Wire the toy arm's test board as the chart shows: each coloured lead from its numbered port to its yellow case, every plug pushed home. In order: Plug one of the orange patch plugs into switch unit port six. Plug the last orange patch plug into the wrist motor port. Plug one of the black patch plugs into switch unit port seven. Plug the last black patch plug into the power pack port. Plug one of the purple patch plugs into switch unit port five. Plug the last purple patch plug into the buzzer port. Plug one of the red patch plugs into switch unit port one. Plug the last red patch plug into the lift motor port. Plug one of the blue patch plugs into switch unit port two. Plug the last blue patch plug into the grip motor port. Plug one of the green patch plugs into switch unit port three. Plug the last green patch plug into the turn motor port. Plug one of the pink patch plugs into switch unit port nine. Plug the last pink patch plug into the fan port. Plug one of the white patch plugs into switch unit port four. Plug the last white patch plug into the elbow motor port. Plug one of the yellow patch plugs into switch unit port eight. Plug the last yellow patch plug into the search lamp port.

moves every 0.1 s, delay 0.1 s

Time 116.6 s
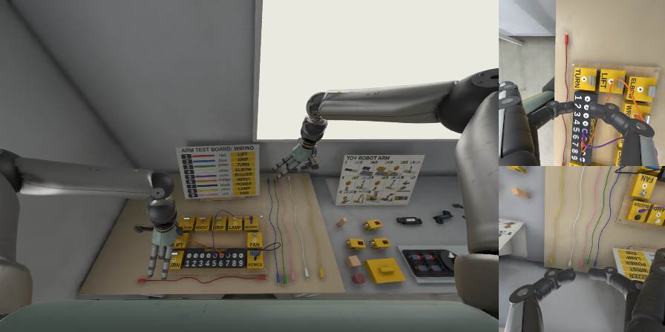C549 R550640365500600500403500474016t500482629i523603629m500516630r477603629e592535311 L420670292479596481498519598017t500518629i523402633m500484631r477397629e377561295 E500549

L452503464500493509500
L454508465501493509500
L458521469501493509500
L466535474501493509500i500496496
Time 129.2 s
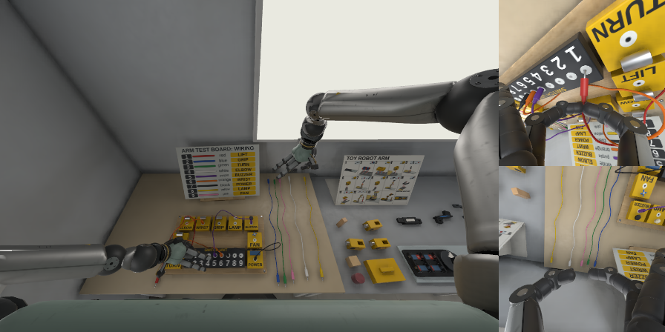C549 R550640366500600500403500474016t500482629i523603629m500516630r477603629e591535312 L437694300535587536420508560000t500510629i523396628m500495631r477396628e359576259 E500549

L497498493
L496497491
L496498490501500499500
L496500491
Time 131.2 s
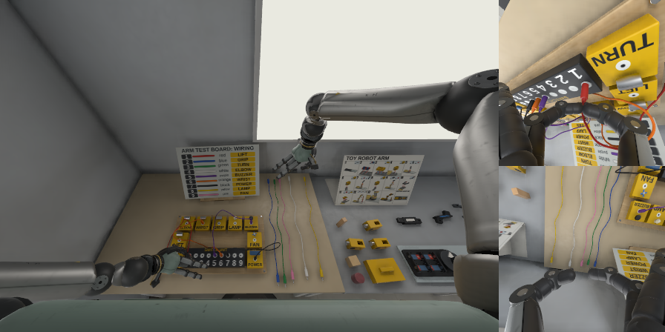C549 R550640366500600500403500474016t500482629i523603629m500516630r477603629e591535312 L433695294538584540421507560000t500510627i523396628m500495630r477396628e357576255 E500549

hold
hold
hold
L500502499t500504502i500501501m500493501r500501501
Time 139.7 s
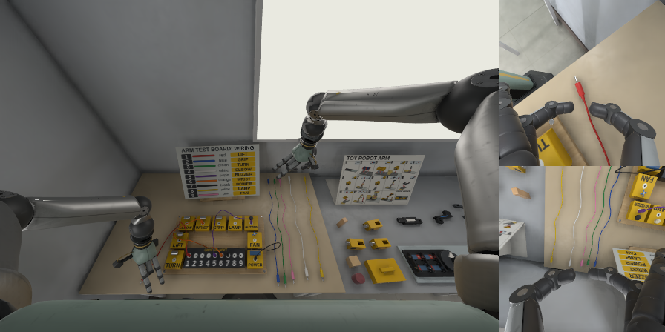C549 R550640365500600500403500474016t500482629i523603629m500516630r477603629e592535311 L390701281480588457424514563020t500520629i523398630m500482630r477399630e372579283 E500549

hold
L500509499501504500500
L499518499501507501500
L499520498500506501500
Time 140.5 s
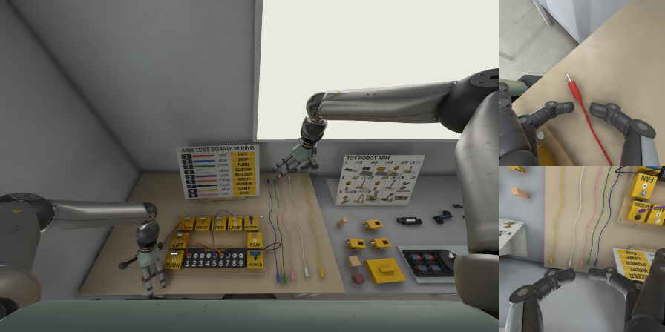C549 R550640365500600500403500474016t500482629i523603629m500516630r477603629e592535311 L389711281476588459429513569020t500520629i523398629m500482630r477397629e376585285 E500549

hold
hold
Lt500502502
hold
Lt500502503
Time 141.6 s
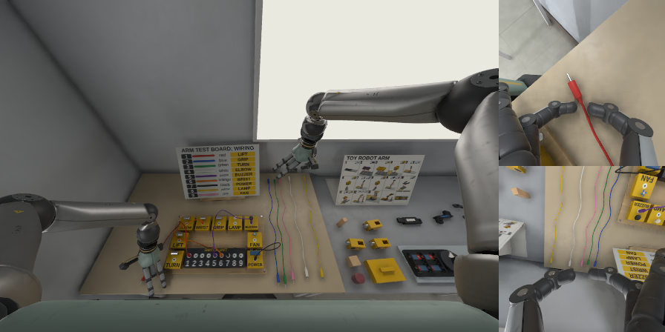C549 R550640365500600500403500474016t500482629i523603629m500516630r477603629e592535311 L389711281476588459429513569012t500516629i523398629m500487630r477397629e376585285 E500549

Lt500497500m500505500
Lt500496500m500505500
L500498499m500505500
L500495499t500496500m500505500
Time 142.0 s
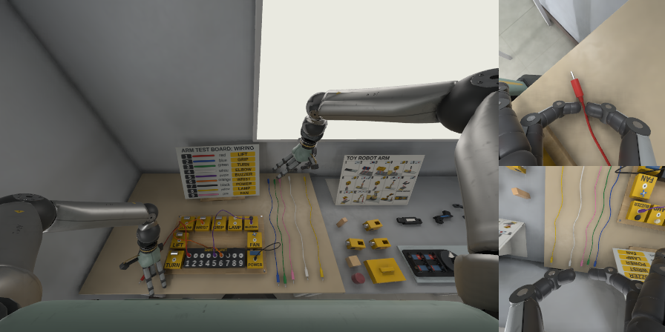C549 R550640365500600500403500474016t500482629i523603629m500516630r477603629e592535311 L389711281476588459429513569003t500513629i523398629m500492631r477397629e376585285 E500549

L500491499t500496500m500505500
L501482502t500496500m500505500
L502475505t500495500m500505499e495484502
L503472508t500499499m500502498
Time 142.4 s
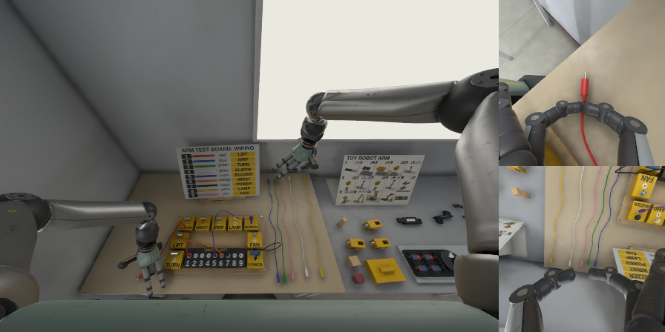C549 R550640365500600500403500474016t500482629i523603629m500516630r477603629e592535311 L389707281476588459429513570000t500510630i523398629m500495632r477397629e374583284 E500549

L504473510t500493495i500502502m500512492r500502502
L503478509t500487490i500506505m500521483r500505504
L502485506t500483487m500527477r500506505
L502493502i500506505m500526478r500506505
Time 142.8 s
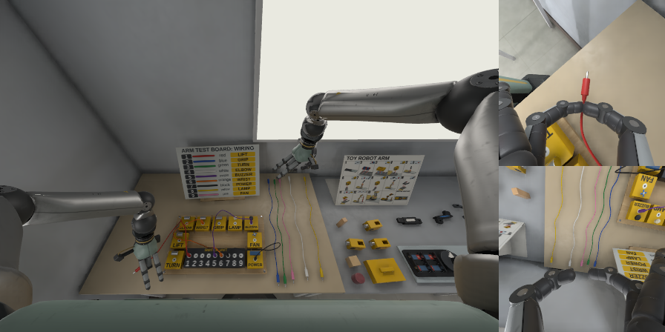C549 R550640365500600500403500474016t500482629i523603629m500516630r477603629e592535311 L390697285476588459429513570000t500510630i523399631m500496632r477399631e372576285 E500549

Li500506505r500506505
L501499499i500507505r500506505
Li500507505r500507505
Li500507504
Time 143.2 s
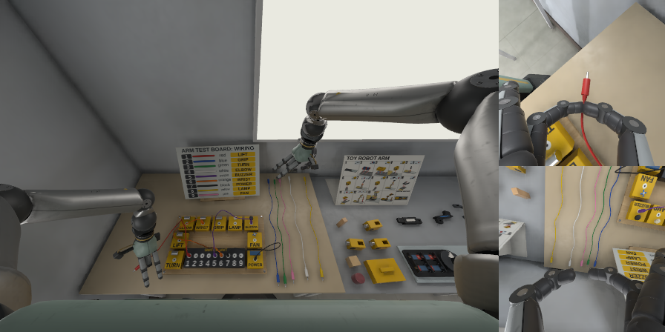C549 R550640365500600500403500474016t500482629i523603629m500516630r477603629e592535311 L391695286476588459429513569000t500509630i523407637m500497632r477406637e372576285 E500549

Li500507504
Li500490492r500493494
Li500486490r500491493
Li500486490r500490492
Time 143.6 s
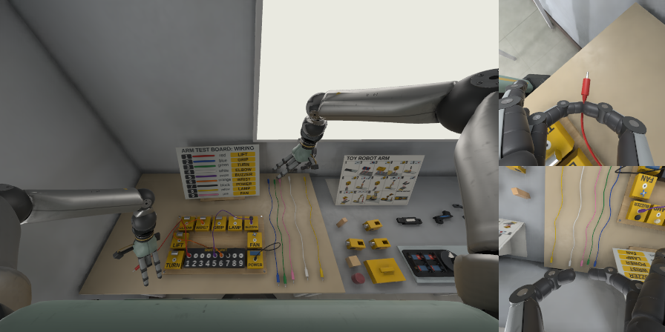C549 R550640365500600500403500474016t500482629i523603629m500516630r477603629e592535311 L391695286476588459429513569000t500509630i523412640m500497632r477410639e372576285 E500549

Li500491493r500490492
hold
hold
hold
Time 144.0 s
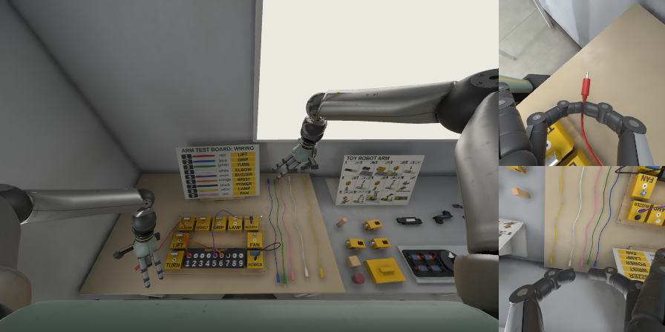C549 R550640365500600500403500474016t500482629i523603629m500516630r477603629e592535311 L391695286476588459429513569000t500509630i523397629m500497632r477397629e372576285 E500549

Li500499499
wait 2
L504483503509494500500i500499499
L507466506518487500500
L508458507523482499500
L509459506524480497500
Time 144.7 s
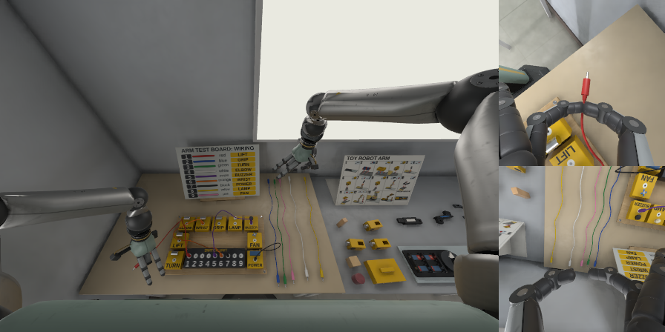C549 R550640365500600500403500474016t500482629i523603629m500516630r477603629e592535311 L392688287479593469423505564000t500509630i523396628m500497632r477396628e366570277 E500549

L512460509524479495500
L517465513523480493500
L523474518522480492500
L528484521522479491500
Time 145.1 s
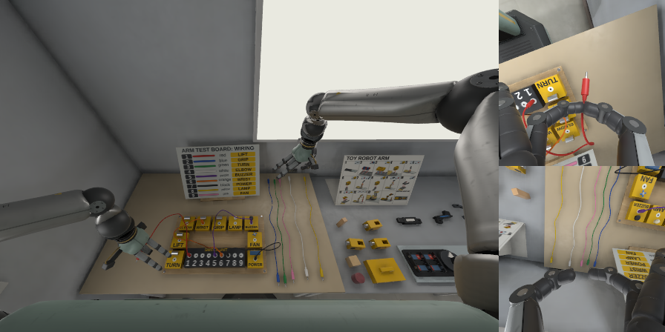C549 R550640366500600500403500474016t500482629i523603629m500516630r477603629e592535312 L398672294491600499407492537000t500510630i523396628m500497632r477396628e355561256 E500549

L532495522521479489500
L532506521520481487500
L529520518519483486500
L523532514516485487500
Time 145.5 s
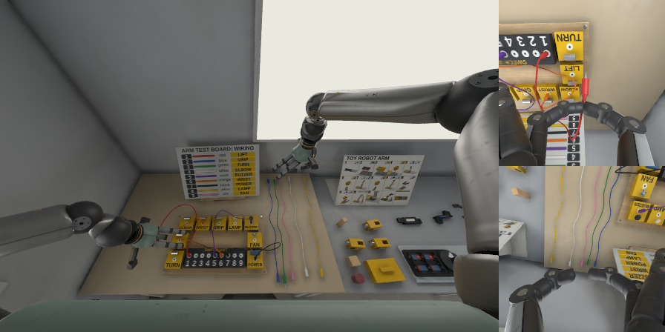C549 R550640366500600500403500474016t500482629i523603629m500516630r477603629e591535312 L411669304502596528400501505000t500510630i523396628m500497632r477396628e353561248 E500549

L512539507510491492500
L504540502505497497500e507524515
L501530501e506519511
L501517502
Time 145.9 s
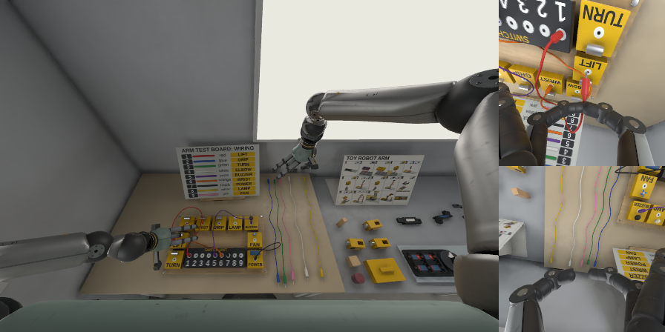C549 R550640366500600500403500474016t500482629i523603629m500516630r477603629e592535312 L417684309508590543401513490000t500510630i523396628m500497632r477396628e355569253 E500549

L500507507
L499502511
L499499514
L499499513500500500500
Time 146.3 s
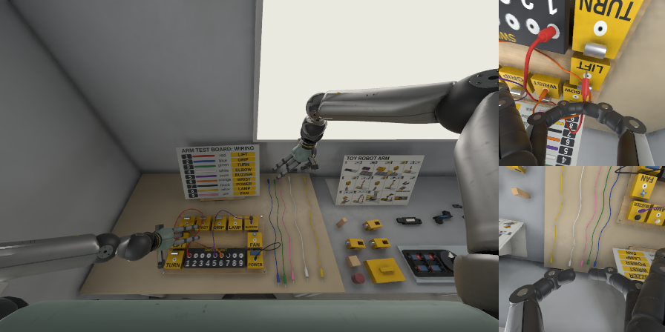C549 R550640366500600500403500474016t500482629i523603629m500516630r477603629e592535312 L417689312508589544401514491000t500510630i523396628m500497632r477396628e357572256 E500549

L500499509
hold
hold
hold
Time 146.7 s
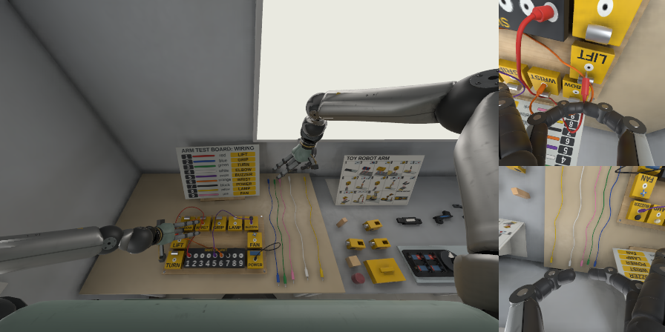C549 R550640365500600500403500474016t500482629i523603629m500516630r477603629e592535312 L416689316508589544401514491000t500510630i523396628m500497632r477396628e357573257 E500549

hold
hold
L502501492502502503500
L503503486504504505500
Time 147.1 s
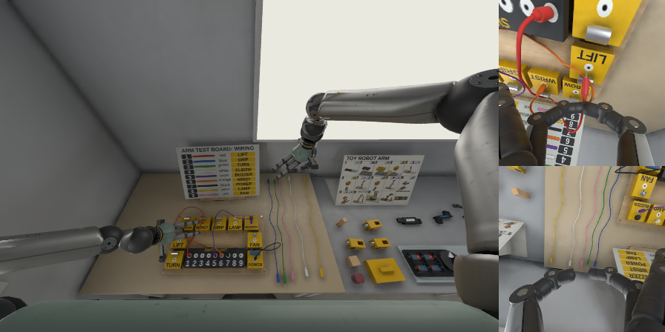C549 R550640366500600500403500474016t500482629i523603629m500516630r477603629e592535312 L416689316508589544401513491000t500510630i523396628m500497632r477396628e357573257 E500549

L502506487
L501506495
L500504502
L500501507
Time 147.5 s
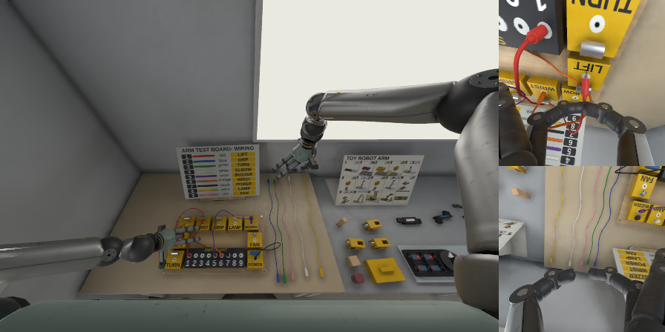C549 R550640366500600500403500474016t500482629i523603629m500516630r477603629e592535312 L417692313506588547401510495000t500510630i523396628m500497632r477396628e358575257 E500549

L499499509
L500499508
L500502506
L500504504
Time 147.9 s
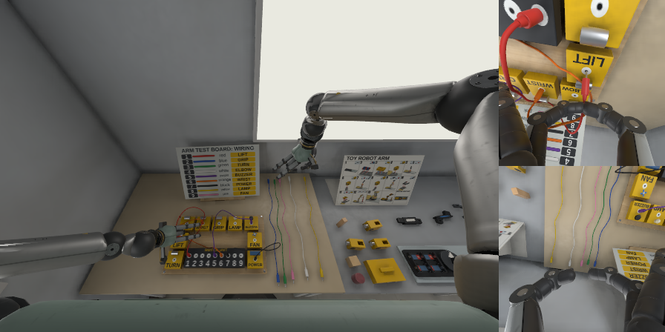C549 R550640365500600500403500474016t500482629i523603629m500516630r477603629e591535312 L416692316506588547401510495000t500510630i523396628m500497632r477396628e358575258 E500549

L501503500
L501501496
L501498493
L502497491501500501500
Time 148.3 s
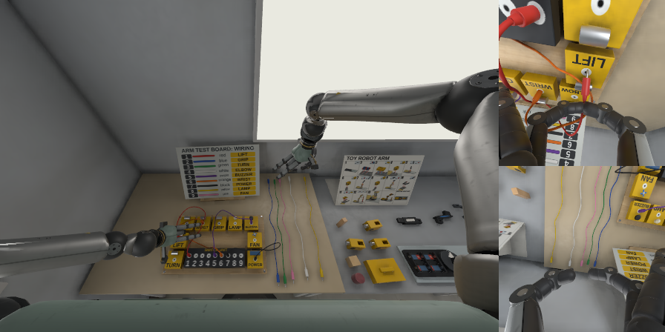C549 R550640365500600500403500474016t500482629i523603629m500516630r477603629e592535312 L416693316506588547401510495000t500510630i523396628m500497632r477396628e359576259 E500549

L502497490
L502497491502500500500
L501498494
hold
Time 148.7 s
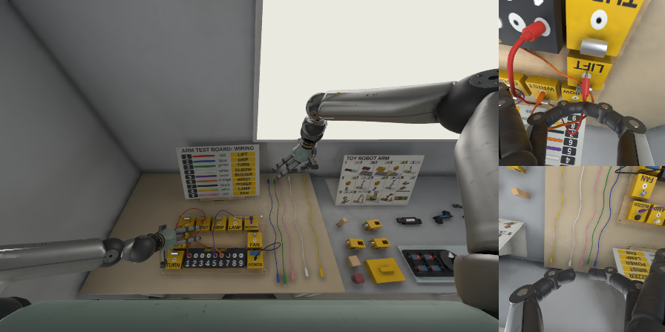C549 R550640366500600500403500474016t500482629i523603629m500516630r477603629e592535312 L417692313506587548401509495000t500510630i523396628m500497632r477396628e358576257 E500549

hold
hold
L501498503499500500500
L500496506
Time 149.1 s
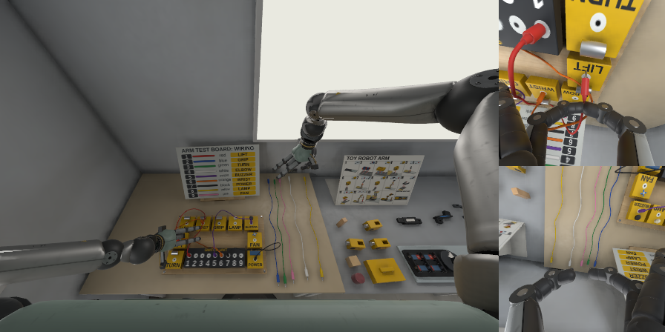C549 R550640366500600500403500474016t500482629i523603629m500516630r477603629e592535312 L417692313506587548401509495000t500510630i523396628m500497632r477396628e358576257 E500549

L499497507499500500500
L499498507
hold
hold
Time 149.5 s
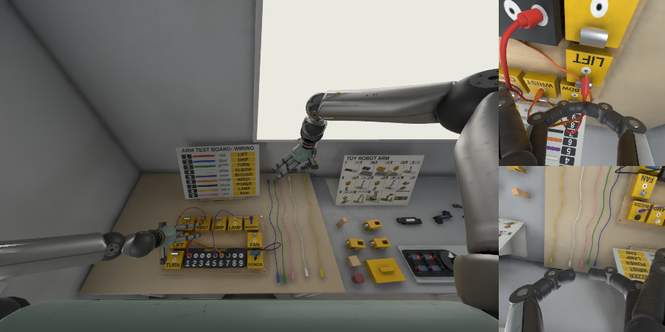C549 R550640365500600500403500474016t500482629i523603629m500516630r477603629e592535312 L416691316506588547401509495000t500510630i523396628m500497632r477396628e358575258 E500549

hold
hold
hold
L501500499504501501500
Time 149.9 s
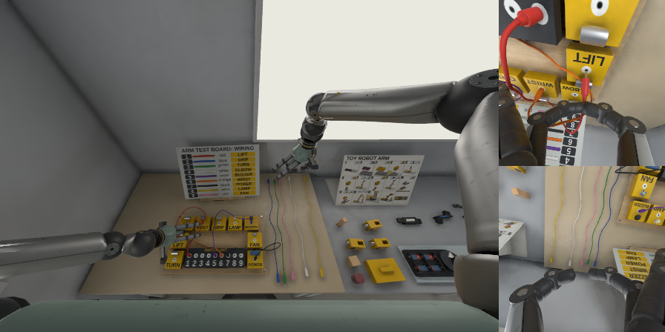C549 R550640365500600500403500474016t500482629i523603629m500516630r477603629e592535312 L416691316506588547401509495000t500510630i523396628m500497632r477396628e358575258 E500549

L501500499507501502500
L501500499506500502500
L501501500
L501503502
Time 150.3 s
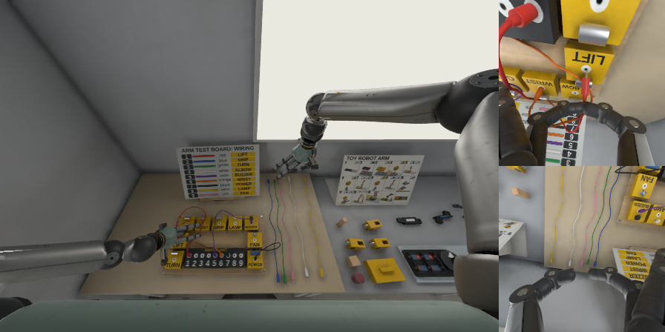C549 R550640366500600500403500474016t500482629i523603629m500516630r477603629e592535312 L416692316504585553400508496000t500510630i523396628m500497632r477396628e358577257 E500549

L500505503e503502509
L500504500
L501500497
L502497492
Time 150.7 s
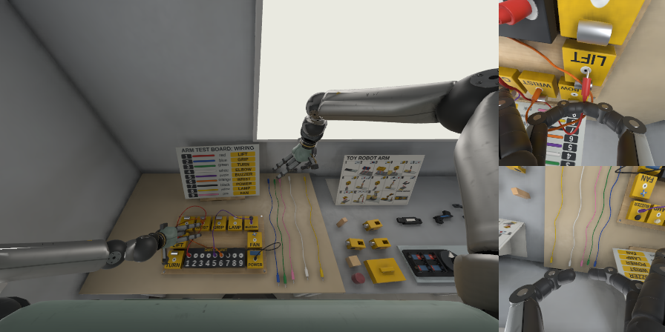C549 R550640365500600500403500474016t500482629i523603629m500516630r477603629e591535312 L416693317504585553400508496000t500510630i523396628m500497632r477396628e359577259 E500549

L502496491
L502498490501500500500
L502499490502500501500
L501500493
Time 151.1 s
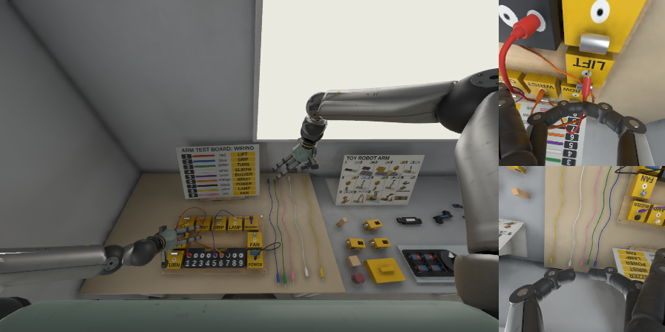C549 R550640366500600500403500474016t500482629i523603629m500516630r477603629e592535312 L417692314504584554400508496000t500510630i523396628m500497632r477396628e358577258 E500549

L501500497
L501499499
hold
hold
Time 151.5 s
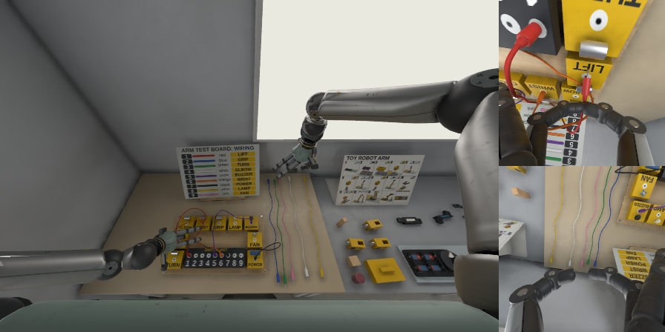C549 R550640366500600500403500474016t500482629i523603629m500516630r477603629e592535312 L417692313504584555400507496000t500510630i523396628m500497632r477396628e359578257 E500549

L501496500506500499500
L501493500511499498500
L500494499514499499500
L499495500514499499500
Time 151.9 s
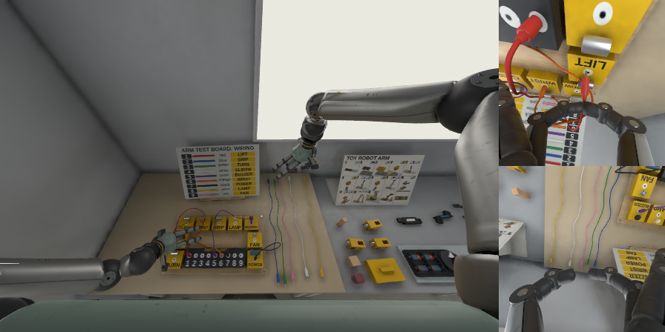C549 R550640365500600500403500474016t500482629i523603629m500516630r477603629e592535312 L417690313504578563401509496000t500510630i523396628m500497632r477396628e359579256 E500549

L500498500509499500500
L500500501
hold
hold
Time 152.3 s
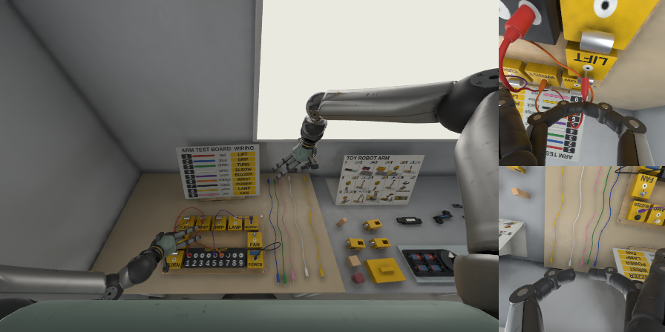C549 R550640366500600500403500474016t500482629i523603629m500516630r477603629e592535312 L416690314504571571401510496000t500510630i523396628m500497631r477396628e360584256 E500549

hold
hold
hold
L500500497
L499500496
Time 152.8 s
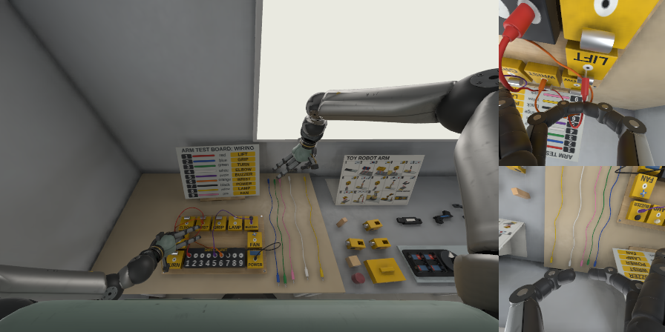C549 R550640366500600500403500474016t500482629i523603629m500516630r477603629e592535312 L417690314504571571401510496000t500510630i523396628m500497631r477396628e360584256 E500549

L499501497
L500502498
L501503499
L501503499
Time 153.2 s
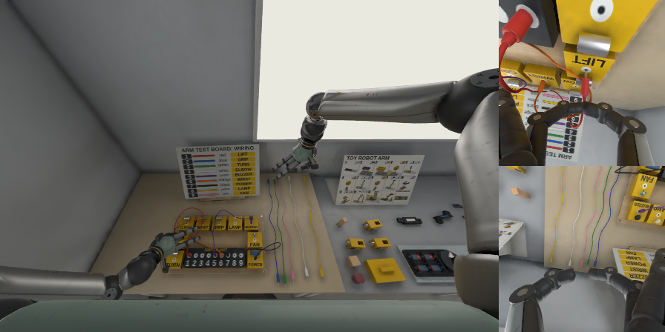C549 R550640366500600500403500474016t500482629i523603629m500516630r477603629e592535312 L416691313504571571401510496000t500510630i523396628m500497631r477396628e361585256 E500549

hold
hold
hold
hold
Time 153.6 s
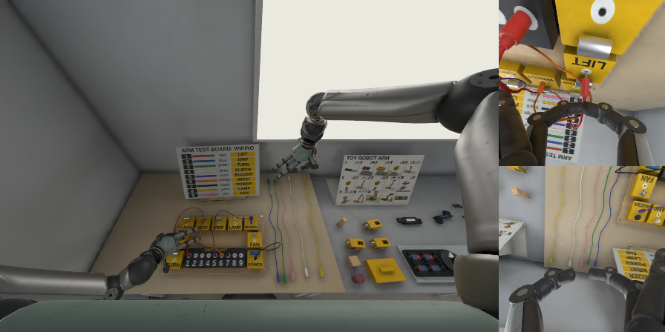C549 R550640366500600500403500474016t500482629i523603629m500516630r477603629e591535312 L416691313504570571401510496000t500510630i523396628m500497631r477396628e361585256 E500549

hold
L503501494496501502500
L504503489493502504500
L503506489495501503500
L502509492
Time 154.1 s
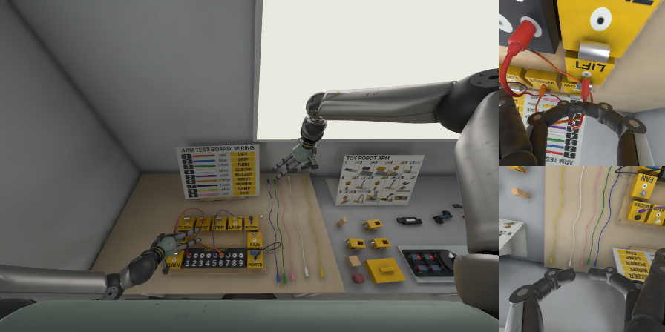C549 R550640366500600500403500474016t500482629i523603629m500516630r477603629e591535312 L417692312503574567400507497000t500510630i523396628m500497631r477396628e360584256 E500549

L501509496499500500500
L500509497
L499509498
L499509498
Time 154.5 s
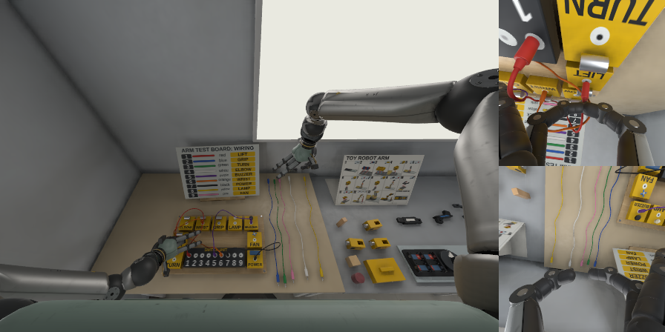C549 R550640366500600500403500474016t500482629i523603629m500516630r477603629e591535312 L417694310502575566400506496000t500509630i523396628m500497631r477396628e361586257 E500549

L499506499
L499506499
hold
hold
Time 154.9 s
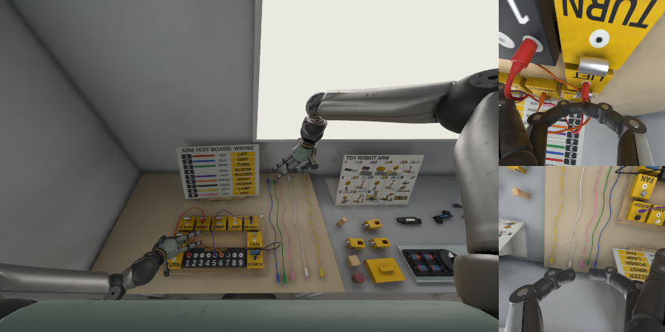C549 R550640366500600500403500474016t500482629i523603629m500516630r477603629e591535312 L417695311502575566400506496000t500509629i523396628m500497631r477396628e361586257 E500549

hold
L500503499t500500499i500501501m500494500r500501501
L501500498t500504499m500489499
L501500498t500509500m500484499
L501499498t500511500m500485500
L501497499t500507500m500494500
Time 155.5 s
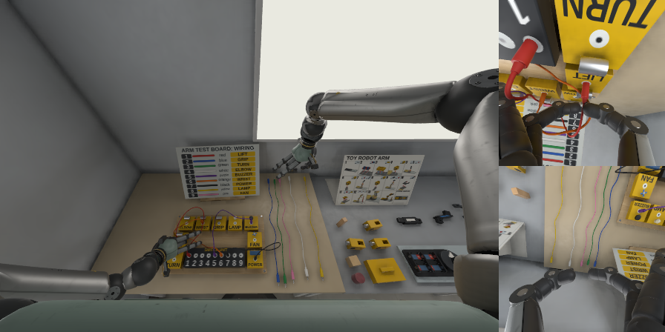C549 R550640366500600500403500474016t500482629i523603629m500516630r477603629e591535312 L417695310502576566400506496006t500512629i523397629m500488630r477397629e361586257 E500549

L500494498499500500500t500502500m500500501
L494488493493500500500
L488482487486500501500m500502501
L485478486482500501500
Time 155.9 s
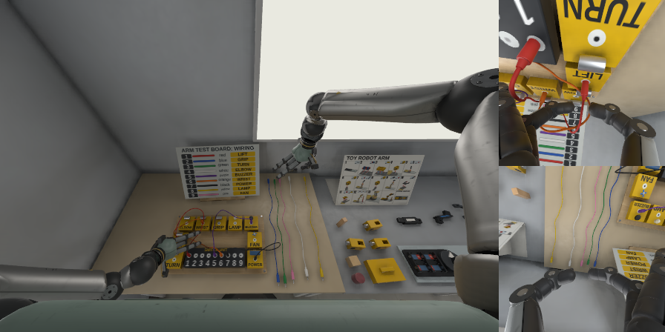C549 R550640366500600500403500474016t500482629i523603629m500516630r477603629e591535312 L416692309502578562400506496018t500518629i523397629m500482631r477397629e359582255 E500549

L484477488482501500500m500501500
L483478492483501500500
L483478493482500501500
L483478494482500501500
